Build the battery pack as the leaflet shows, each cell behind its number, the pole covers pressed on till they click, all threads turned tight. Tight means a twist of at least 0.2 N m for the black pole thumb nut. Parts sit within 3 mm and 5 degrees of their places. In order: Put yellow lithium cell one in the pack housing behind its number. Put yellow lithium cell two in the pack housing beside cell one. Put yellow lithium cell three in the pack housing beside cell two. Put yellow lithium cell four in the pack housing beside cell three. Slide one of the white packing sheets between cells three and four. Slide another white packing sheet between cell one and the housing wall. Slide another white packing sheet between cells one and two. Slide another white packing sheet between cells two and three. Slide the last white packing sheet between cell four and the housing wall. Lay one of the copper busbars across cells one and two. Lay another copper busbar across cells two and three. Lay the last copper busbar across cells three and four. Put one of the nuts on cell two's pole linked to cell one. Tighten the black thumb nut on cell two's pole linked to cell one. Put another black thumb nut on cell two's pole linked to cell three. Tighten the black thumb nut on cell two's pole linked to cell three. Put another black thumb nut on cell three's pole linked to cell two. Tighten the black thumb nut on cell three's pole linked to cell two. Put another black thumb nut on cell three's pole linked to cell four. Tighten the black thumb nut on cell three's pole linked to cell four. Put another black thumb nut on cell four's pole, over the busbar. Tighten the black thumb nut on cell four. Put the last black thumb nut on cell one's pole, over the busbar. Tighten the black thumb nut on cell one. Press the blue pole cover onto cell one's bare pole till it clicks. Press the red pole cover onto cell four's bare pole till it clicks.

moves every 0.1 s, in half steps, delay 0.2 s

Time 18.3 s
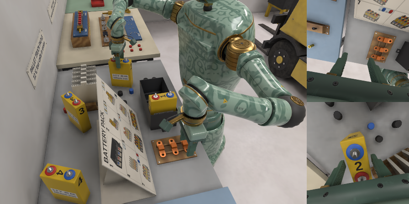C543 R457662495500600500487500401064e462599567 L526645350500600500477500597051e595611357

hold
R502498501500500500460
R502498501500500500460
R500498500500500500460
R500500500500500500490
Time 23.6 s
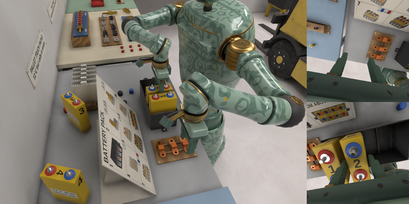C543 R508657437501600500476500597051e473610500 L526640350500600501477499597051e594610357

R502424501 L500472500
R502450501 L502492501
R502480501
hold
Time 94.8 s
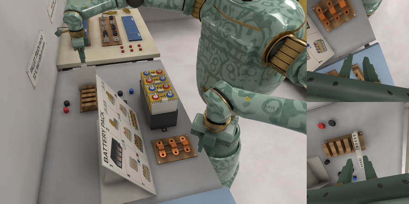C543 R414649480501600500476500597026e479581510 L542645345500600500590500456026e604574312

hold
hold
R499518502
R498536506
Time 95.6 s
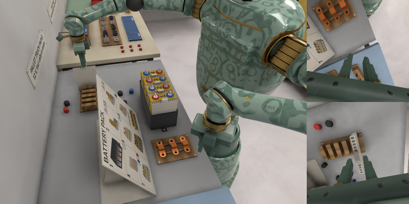C543 R413656481500600500476500597026e478584509 L542645345500600500590500456026e604574312

hold
hold
R502500501500500500497
hold
R502498501500500500497
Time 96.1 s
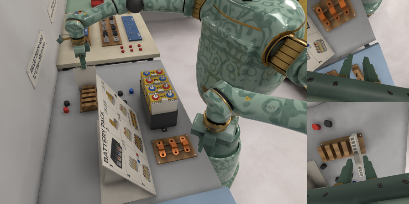C543 R413658481500600500476500597026e478586508 L542645345500600500590500456026e604574312

R502498501500500500497
R500498500500500500497
R500498500500500500497
R500500500500500500497
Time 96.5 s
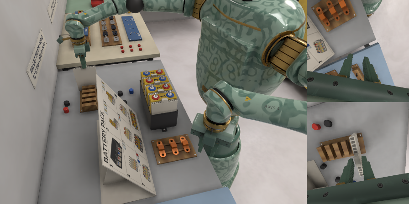C543 R413658481500600500476500597020e478586509 L542645345500600500590500456026e604574312

R502500501500500500497
R502500501500500500497
R502498501500500500497
R500498500500500500497
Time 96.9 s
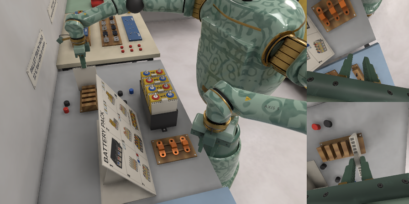C543 R413658481500600500476500597014e478586508 L542645345500600500590500456026e604574312

hold
R501494498500500500497
R503470500
R504442501
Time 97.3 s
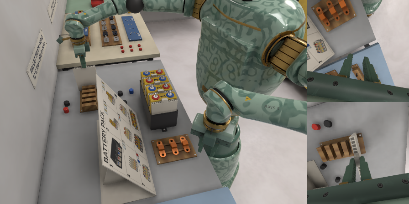C543 R413658481500600500476500597012e478586508 L542645345500600500590500456026e604574312

R510426500
R525424497
R558434495
R590446492e531444583 Le499500502
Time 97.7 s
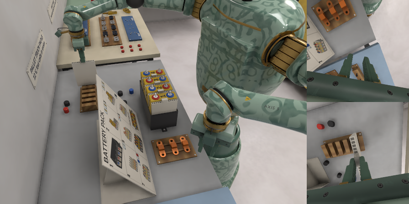C543 R414647481500600500476500597011e479580511 L542645345500600500590500456026e604574312

R611452491e537454585
R620452490e539464577
R621450489e541470568
R624452488e537480557
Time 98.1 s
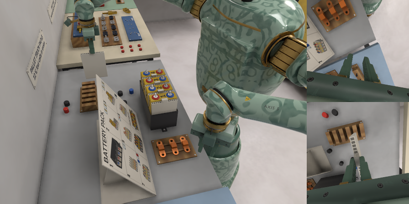C543 R431635479499600500476499597011e485569527 L542645345500600500590500456026e604574312

R624452488e534482547
R623450490e531480538
R624450488498500496500
R624452488
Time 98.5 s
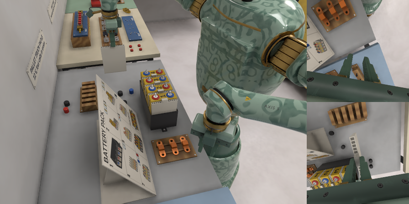C543 R457624477499600500476499597011e493564540 L542645345500600500590500456026e604574312

R624458488
R620464487
R597474490
R569484493500498497500
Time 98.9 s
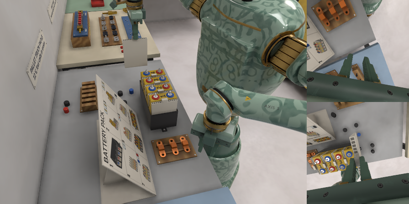C543 R484614475499600500476500597011e499561546 L542645345500600500590500456026e604574312

R537492499
hold
R503498500
hold
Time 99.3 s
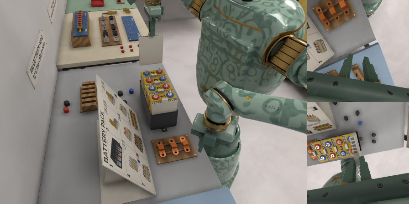C543 R499610473499600500476500597011e500558546 L542645345500600500590500456026e604574312

hold
hold
R503520500e500500500
R506540502500502503500
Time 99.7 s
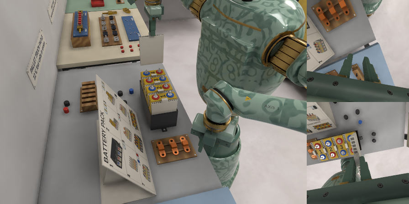C543 R499610473500600500476500597011e500558546 L542645345500600500590500456026e604574312

R503546502
R502550501
R500566500
R500584500
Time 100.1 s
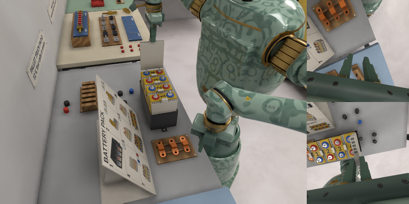C543 R500618474499600500476500597011e499560546 L542645345500600500590500456026e604574312

R499598502
R499606502
R502598501e481534482
R502582501
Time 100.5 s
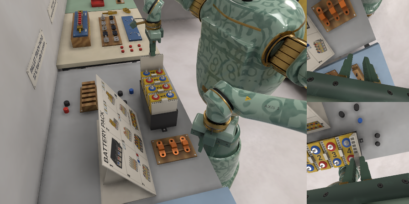C543 R500638474499600500476500597011e495568546 L542645345500600500590500456026e604574312

R500558500
R500538500
R499518502502500501500
hold
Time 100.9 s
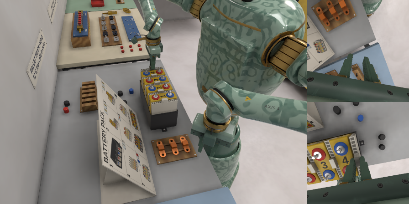C543 R500654474499600499476500597011e491575543 L542645345500600500590500456026e604574312

R502504501
hold
R500504503500500500515 L500498500500500500506
hold
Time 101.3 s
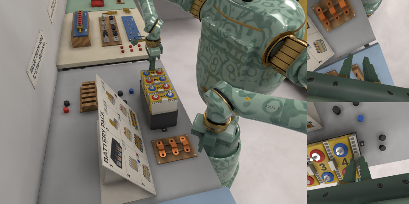C543 R500654474499600500476500597011e491576542 L542645345500600500590500456026e604574312

hold
hold
R500500500 L499504504500502500500
R502476501 L488520521500514500500
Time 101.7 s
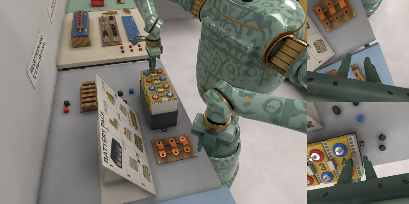C543 R500655474499600499476500597026e491576542 L542645345500600500590500456032e604574312

R498450503 L476538540500528500500
R484448518 L466558560500542500500
R466462534 L459574575500552500500
R438480558 L454582584500556500500
